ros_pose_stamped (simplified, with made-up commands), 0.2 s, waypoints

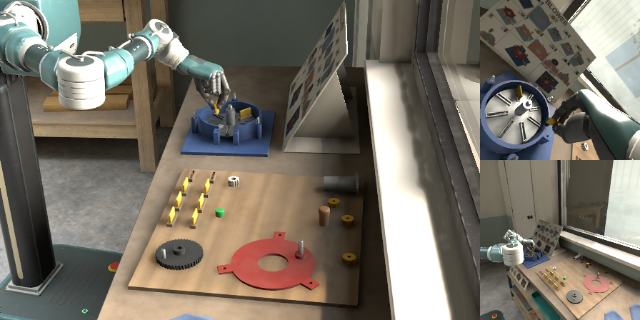R 532 -20 111, 25 -9 -97, 96 17 23, 0, tips 15 39 124, 24 53 126, 6 54 125, -10 42 56, -22 41 51. Base. Camera 1097 -1705 906, -25 84 -47, 96 27 -3
pose: {position: {x: 0.5319, y: -0.0197, z: 0.1108}, orientation: {x: 0.644, y: 0.753, z: 0.048, w: 0.123}}
gripper: {position: 0.0000}
thumb: {thumb_x: 0.0152, thumb_y: 0.0387, thumb_z: 0.1242}
index: {index_x: 0.0240, index_y: 0.0529, index_z: 0.1256}
middle: {middle_x: 0.0064, middle_y: 0.0543, middle_z: 0.1250}
ring: {ring_x: -0.0104, ring_y: 0.0418, ring_z: 0.0563}
little: {little_x: -0.0218, little_y: 0.0415, little_z: 0.0514}
base: {forward: 0.0000, left: 0.0000, turn_left: 0.000}

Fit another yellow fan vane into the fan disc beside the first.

pose: {position: {x: 0.5310, y: 0.0336, z: 0.1167}, orientation: {x: 0.638, y: 0.752, z: 0.060, w: 0.154}}
thumb: {thumb_x: 0.0162, thumb_y: 0.0475, thumb_z: 0.1212}
index: {index_x: 0.0224, index_y: 0.0485, index_z: 0.1237}
middle: {middle_x: 0.0060, middle_y: 0.0512, middle_z: 0.1238}
ring: {ring_x: -0.0106, ring_y: 0.0421, ring_z: 0.0560}
little: {little_x: -0.0211, little_y: 0.0406, little_z: 0.0520}
